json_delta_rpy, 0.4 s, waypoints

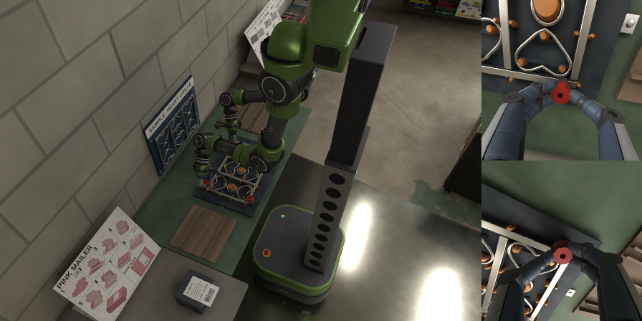R 444 -108 847, 3 -6 -100, 52 -85 7, 18, tips 0 -18 144, 12 17 146, -12 17 146. L 446 186 847, 0 -7 -100, -6 100 -7, 17, tips 0 18 145, 12 -17 147, -12 -16 146. Base. Camera -174 1029 2211, 29 -58 -76, -91 -42 -4

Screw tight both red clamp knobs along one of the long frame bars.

{"right": {"position": {"x": 1.4, "y": -0.3, "z": 0.6}, "rotation": {"roll": 0.9, "pitch": -0.3, "yaw": -59.6}, "grip": 0.02, "thumb": {"thumb_x": 0.0, "thumb_y": 25.6, "thumb_z": -12.9}, "index": {"index_x": 0.0, "index_y": -20.5, "index_z": -9.3}, "middle": {"middle_x": 0.0, "middle_y": -21.7, "middle_z": -10.2}}, "left": {"position": {"x": 0.5, "y": -1.8, "z": 0.4}, "rotation": {"roll": 0.3, "pitch": -0.6, "yaw": -57.0}, "grip": 0.02, "thumb": {"thumb_x": 0.0, "thumb_y": -28.2, "thumb_z": -13.9}, "index": {"index_x": 0.0, "index_y": 24.3, "index_z": -10.8}, "middle": {"middle_x": 0.0, "middle_y": 20.6, "middle_z": -9.5}}, "base": {"forward": -0.1, "left": 0.0, "turn_left": 0.0}}
